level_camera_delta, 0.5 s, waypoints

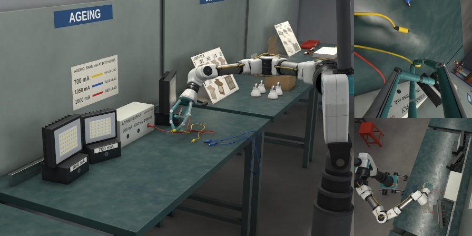R 5 747 2201, -35 73 -59, -37 -68 -63, 34, tips 0 53 154, 8 3 199, -8 2 199. Base. Camera 811, 0 30 95, 100 -1 0

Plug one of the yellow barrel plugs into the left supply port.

R439497455500578500512t500500501i474497490m525496490 B500500500
